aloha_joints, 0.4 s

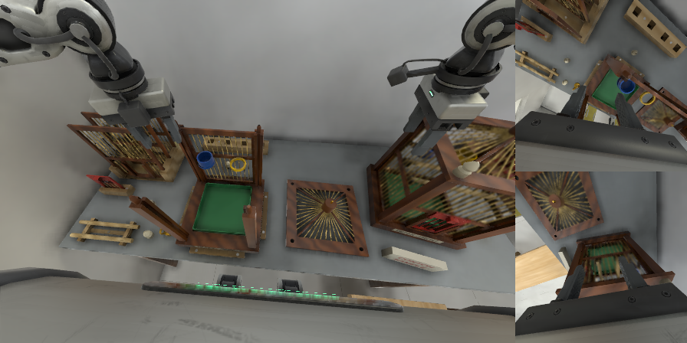R joints 109 62 -105 108 -89 97 -37, 417 -324 280, 0 -18 -98, 99 -15 3, 62. L joints 108 61 -101 122 -83 89 -101, 375 236 278, 5 1 -100, 33 -95 0, 54. Torso joints 427. Base. Head 4 55. Camera 112 5 549, 57 4 -82, 7 -100 0
[1.877, 1.068, -1.758, 2.131, -1.448, 1.550, -1.760, 0.49, 1.896, 1.086, -1.824, 1.891, -1.546, 1.687, -0.637, 0.57, 0.427, 0.000, 0.000, 0.000, 0.070, 0.958]

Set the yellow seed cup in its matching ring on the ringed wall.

[1.746, 1.333, -1.830, 2.128, -1.584, 1.471, -2.028, 0.49, 1.987, 1.038, -1.752, 1.463, -1.513, 1.826, -0.913, 0.57, 0.427, 0.000, 0.000, 0.000, 0.069, 0.957]
